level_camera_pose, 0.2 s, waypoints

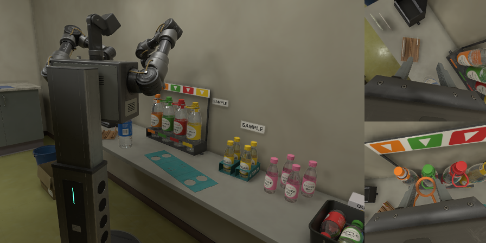R -138 211 1648, 35 79 50, 82 0 -57, 49. L -466 266 1702, 1 88 48, 100 0 -1, 60. Base. Camera 629, 1 27 96, 100 -4 0
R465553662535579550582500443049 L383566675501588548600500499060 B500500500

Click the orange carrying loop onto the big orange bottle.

R462551676538570561585500447039 L383566675500588548600500500060
